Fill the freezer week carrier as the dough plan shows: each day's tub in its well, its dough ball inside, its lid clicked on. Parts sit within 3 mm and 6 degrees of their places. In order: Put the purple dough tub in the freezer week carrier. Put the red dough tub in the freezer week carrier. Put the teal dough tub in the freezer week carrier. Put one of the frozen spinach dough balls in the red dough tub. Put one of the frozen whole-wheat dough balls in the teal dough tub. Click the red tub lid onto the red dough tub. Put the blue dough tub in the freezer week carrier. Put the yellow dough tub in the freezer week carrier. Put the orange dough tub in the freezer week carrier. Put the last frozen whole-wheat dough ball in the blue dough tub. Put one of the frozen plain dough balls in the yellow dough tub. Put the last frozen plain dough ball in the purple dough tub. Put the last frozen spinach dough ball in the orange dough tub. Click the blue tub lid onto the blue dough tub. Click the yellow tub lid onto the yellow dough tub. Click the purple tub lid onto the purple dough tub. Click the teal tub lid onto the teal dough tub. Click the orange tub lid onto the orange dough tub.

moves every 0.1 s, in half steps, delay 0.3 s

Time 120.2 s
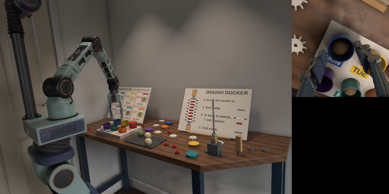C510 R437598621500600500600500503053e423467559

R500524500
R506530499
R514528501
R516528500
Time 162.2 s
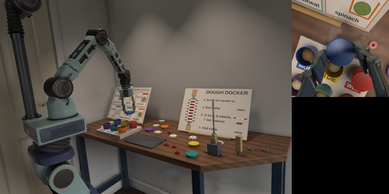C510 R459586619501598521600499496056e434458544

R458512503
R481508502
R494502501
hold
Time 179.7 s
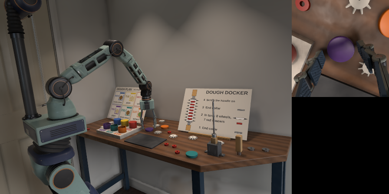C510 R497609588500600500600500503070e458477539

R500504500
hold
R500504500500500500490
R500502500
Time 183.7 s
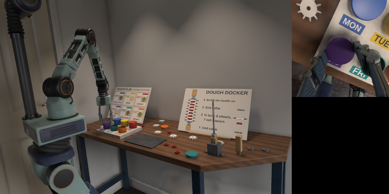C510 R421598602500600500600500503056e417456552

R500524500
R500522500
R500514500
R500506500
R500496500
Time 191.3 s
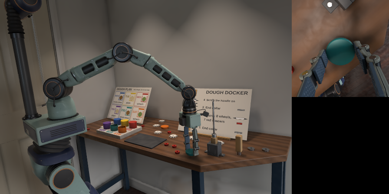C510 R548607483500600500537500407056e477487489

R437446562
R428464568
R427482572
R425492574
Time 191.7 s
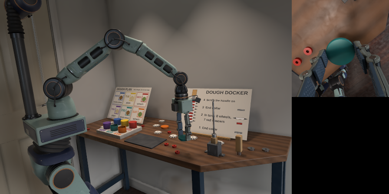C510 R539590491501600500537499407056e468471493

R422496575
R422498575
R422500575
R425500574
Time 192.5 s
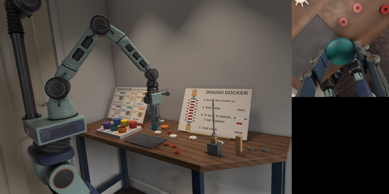C510 R506586523501600499537499407056e449452509

R422500575
R424500576
R424500576
R425498574
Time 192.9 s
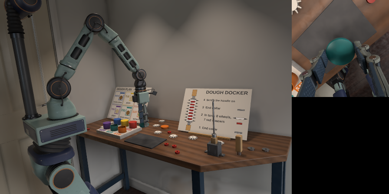C510 R489586539501600499537499407056e440447516

R422500575
R424500576
R422500575
R422500575e472500525
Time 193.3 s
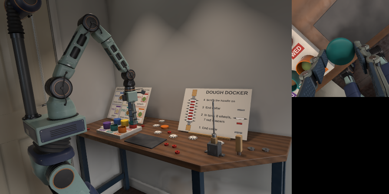C510 R472586555501600499537499407056e431445524

R422500575e474502527
R425500574502500502500e468504532
R428504568
R433508563
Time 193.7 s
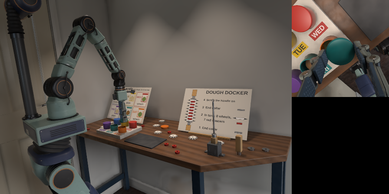C510 R455586572501600499537499407056e423445531

R451510547
R471512530
R487508513
hold
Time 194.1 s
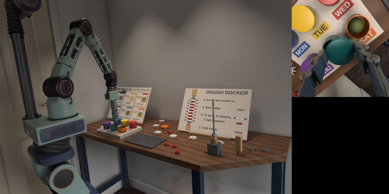C510 R439587586500600499537499407056e416446539

R500498500
hold
R500502500
R502512500
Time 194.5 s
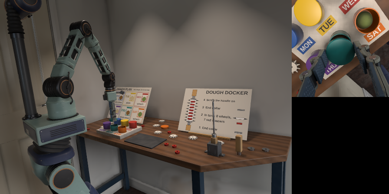C510 R437589589500600500537500407056e415448542

R502524500
R500530500
R500532500
R500524500
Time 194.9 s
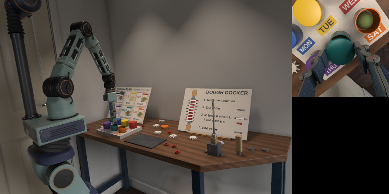C510 R437591589500600499537499407056e416449543

R500518500
R500516500
R500516500
R500516500
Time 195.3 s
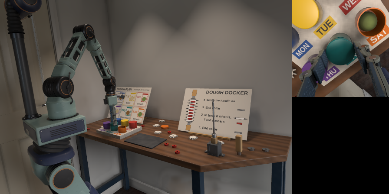C510 R437596589500600499537499407056e417452546

R500518500
R500520500
R500522500
hold
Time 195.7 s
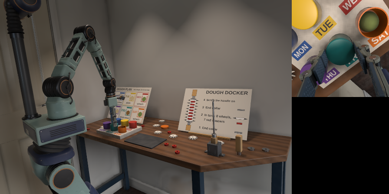C510 R437598589500600500537500407056e418453548

R500520500
R500512500
R500504500
R500494500
R500486500
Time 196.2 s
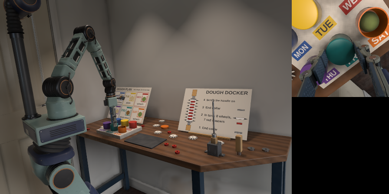C510 R437598589500600499537499407056e418453548

R500484500
R500488500
hold
hold
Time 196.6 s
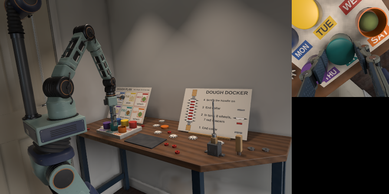C510 R437596589500600500537500407056e417452546

hold
R502506500
R502512498
R502514498
R500512500500500500513
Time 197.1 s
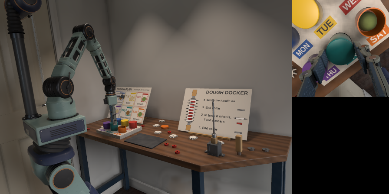C510 R437596589500600500537500407056e417451546

hold
hold
hold
hold
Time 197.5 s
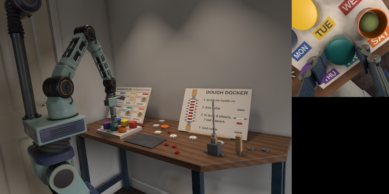C510 R437598589500600499537499407067e418453548

hold
R500486500
R506470499
R531458501500504500500
R560454505500508500500
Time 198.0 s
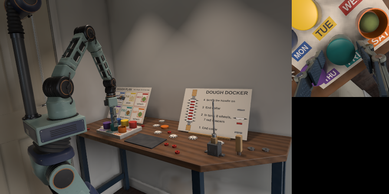C510 R437598589500600499537500407069e418453548

R585462506500510500500
R599476505500512500500
R607486507500512500500
R605492507500510500500
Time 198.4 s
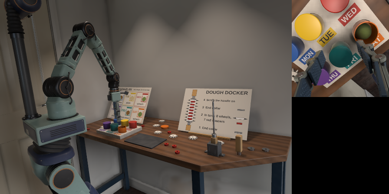C510 R446589590500600500534500406069e419450543

R605498507500512500500
R607506507500512498500
R605516507500510498500
R605524507500510498500
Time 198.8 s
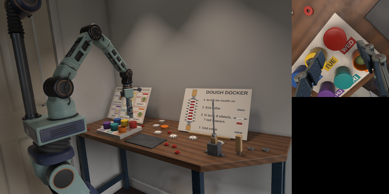C510 R472586591499600500524500403069e431456543

R603532508500512498500
R598536509502512498500
R597540507502512498500
R597544505500512498500
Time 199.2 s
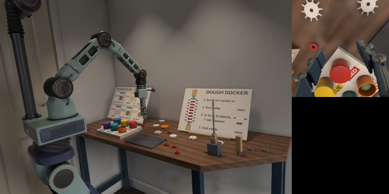C510 R492590593500600499517499401069e440464545

R591544506500510498500
R578540507502508498500
R558532505502506498500
R538522504500504498500
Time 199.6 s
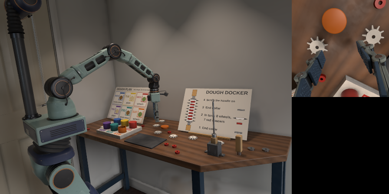C510 R513599595499600499508499400069e453481548

R518510504
hold
hold
hold
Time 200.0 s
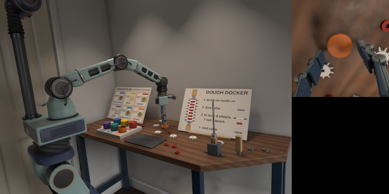C510 R525605595499600499504499400069e461497549

R498512500
R498524498
R500530498
R502526500500502498479
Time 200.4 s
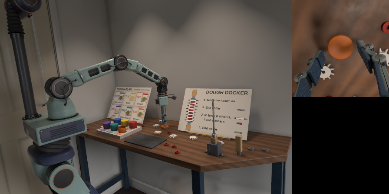C510 R525605596500600500504500400069e461498549

R500518500
R498510500500500500500
hold
hold
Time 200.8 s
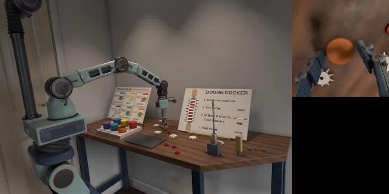C510 R525611595500600499503499400060e461501550

hold
hold
R500486500
R498466500
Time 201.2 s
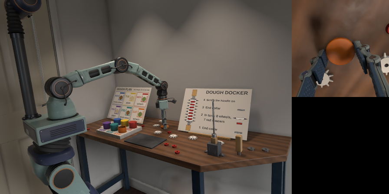C510 R525611595500600499503499400056e461501550

R490436498
R477418495
R452416487
R427428480
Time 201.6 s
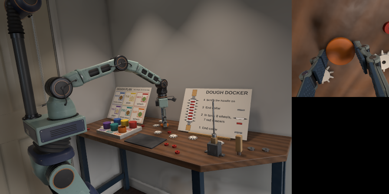C510 R524604595500600500503500400056e460495549

R411448474
R402466472
R396482471
R393492473
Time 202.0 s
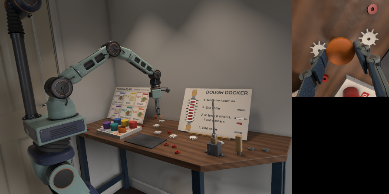C510 R512590592501600500503500400056e453478546

R391498472
R392498470
R394498471
R394500471
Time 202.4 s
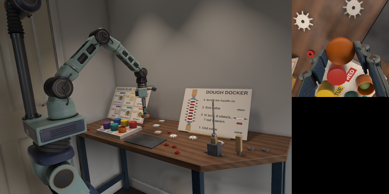C510 R489586585501600500503500400056e439460542

R398504471
R409508476
R432512483
R457512489
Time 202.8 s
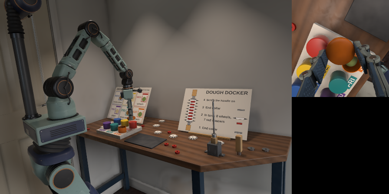C510 R463586578501600500503500400056e424448537

R481508494
hold
hold
hold
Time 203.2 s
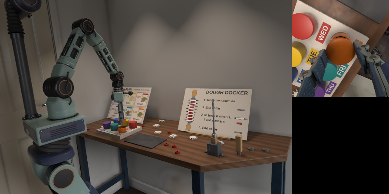C510 R453588575501600499503499400056e420446537

R500512502
R498526502
R498534502
R500532500
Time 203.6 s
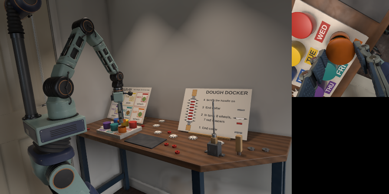C510 R453589575500600499503499400056e420446537

R500524500502500500500
R500518500
R498516500
R500516500
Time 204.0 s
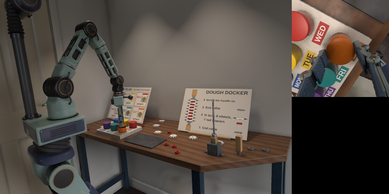C510 R452596575500600499503499400056e423450541

R500516500
R500520500
R502520500
R502522500
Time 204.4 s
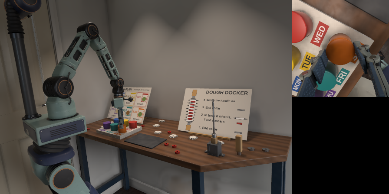C510 R452598575500600500503500400056e424452542

hold
R500520500
R500514500
R500504498
R500494498
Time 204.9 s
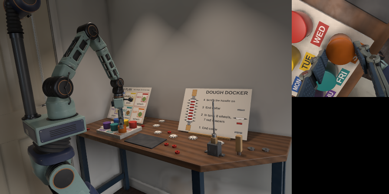C510 R452598575500600500503500400056e424452543

R500486500
R500484500
R500490500
R500496500
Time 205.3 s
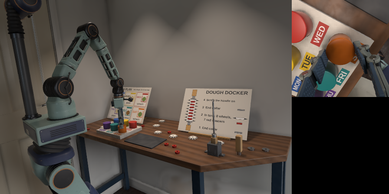C510 R452598575500600500503500400056e424451542

hold
hold
hold
R502506500
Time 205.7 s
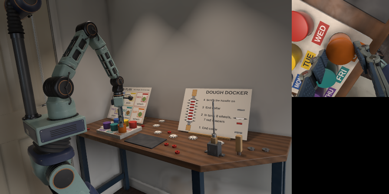C510 R452596575500600500503500400056e423450541

R502512500
R502514500
R502510500500500500513
R500506500
R500502500
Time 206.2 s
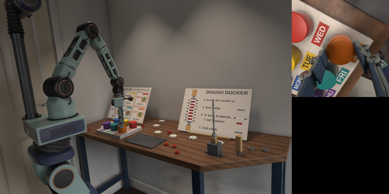C510 R452597575500600500503500400056e424451542

hold
hold
hold
R500488500
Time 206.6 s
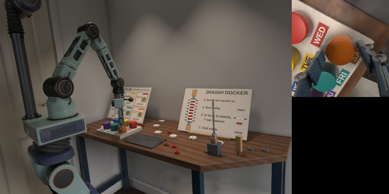C510 R453599575500600500503500400069e425452542

R500474500500500500531
R497452497
R492434490
R486420481
R478418469
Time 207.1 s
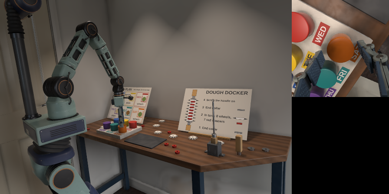C510 R452595575500600500503500400076e424450541

R475424466
R475436466
R481456473
R487474483
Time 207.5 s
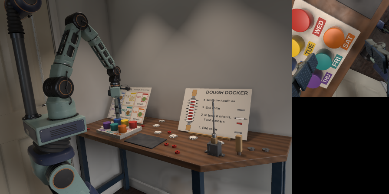C510 R449577570500600501503501400101e415441529

R495490493
R498498498
hold
hold
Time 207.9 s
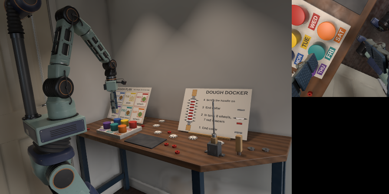C510 R445569565500600500503500400100e408435517

hold
hold
hold
hold
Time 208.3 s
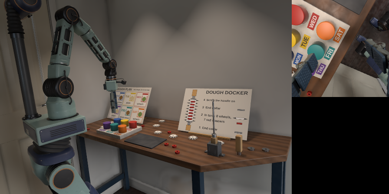C510 R445569565500600500503500400100e408435517

hold
hold
hold
hold
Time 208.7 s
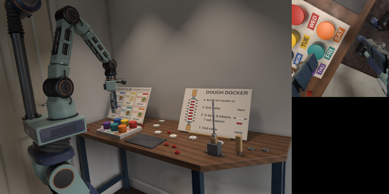C510 R445569565500600500503500400101e408435517

done
